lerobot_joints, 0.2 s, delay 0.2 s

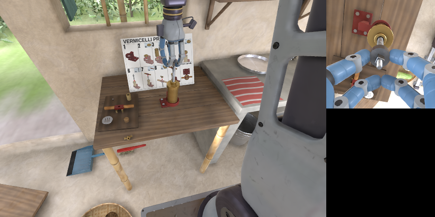R joints -4 15 101 0 64 170, 805 34 295, 1 0 -100, -97 -25 0, 21, tips 19 -19 147, 18 18 147, -18 7 143, -18 -6 143. Torso joints 356. Camera 309 173 568, 68 -15 -72, -21 -98 0
{"j1.pos": -4.0, "j2.pos": 15.1, "j3.pos": 100.9, "j4.pos": -0.2, "j5.pos": 63.8, "j6.pos": 169.8, "grip.pos": 16, "thumb_x.pos": 18.9, "thumb_y.pos": -18.9, "thumb_z.pos": 147.0, "index_x.pos": 18.4, "index_y.pos": 17.8, "index_z.pos": 146.5, "middle_x.pos": -18.4, "middle_y.pos": 6.7, "middle_z.pos": 142.9, "ring_x.pos": -18.4, "ring_y.pos": -6.1, "ring_z.pos": 142.8, "t1.pos": 355.7}

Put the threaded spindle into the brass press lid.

{"j1.pos": -3.6, "j2.pos": 14.2, "j3.pos": 102.7, "j4.pos": -0.2, "j5.pos": 62.7, "j6.pos": 144.4, "grip.pos": 19, "thumb_x.pos": 18.9, "thumb_y.pos": -20.8, "thumb_z.pos": 147.1, "index_x.pos": 18.4, "index_y.pos": 20.0, "index_z.pos": 146.7, "middle_x.pos": -18.4, "middle_y.pos": 8.7, "middle_z.pos": 143.1, "ring_x.pos": -18.4, "ring_y.pos": -8.2, "ring_z.pos": 143.1, "t1.pos": 355.6}
